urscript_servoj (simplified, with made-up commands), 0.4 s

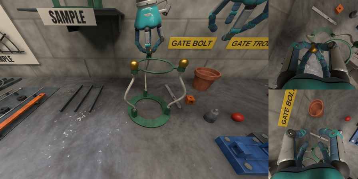R joints 87 61 -75 124 62 -96 -75, 477 -241 317, 55 -26 -79, -73 32 -61, 43, tips 0 -28 123, 28 0 123, 0 28 123, -28 0 123. L joints 84 14 -64 63 -101 84 -35, 531 -34 241, 11 -16 -98, -14 -98 14, 16, tips 0 16 120, 16 0 120, 0 -14 119, -14 0 119. Torso joints 582. Base. Head 3 37. Camera 163 4 330, 80 4 -60, 5 -100 0
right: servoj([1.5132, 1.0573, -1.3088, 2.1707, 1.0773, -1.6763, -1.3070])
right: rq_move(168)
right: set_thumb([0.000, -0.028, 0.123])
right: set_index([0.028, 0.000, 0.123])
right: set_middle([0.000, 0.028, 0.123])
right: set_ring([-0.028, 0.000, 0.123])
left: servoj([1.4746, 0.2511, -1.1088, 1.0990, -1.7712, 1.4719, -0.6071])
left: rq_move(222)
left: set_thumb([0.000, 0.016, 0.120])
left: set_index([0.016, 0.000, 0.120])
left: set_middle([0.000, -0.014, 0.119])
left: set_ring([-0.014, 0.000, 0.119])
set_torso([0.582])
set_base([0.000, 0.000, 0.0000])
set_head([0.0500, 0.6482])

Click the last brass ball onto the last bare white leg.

right: servoj([1.5127, 1.0562, -1.3093, 2.1653, 1.0770, -1.6739, -1.3108])
left: servoj([1.4586, 0.2450, -1.1195, 1.0908, -1.7801, 1.4554, -0.6134])
left: rq_move(252)
left: set_thumb([0.000, -0.015, 0.092])
left: set_index([-0.026, 0.000, 0.075])
left: set_middle([0.000, 0.025, 0.077])
left: set_ring([0.026, 0.000, 0.076])
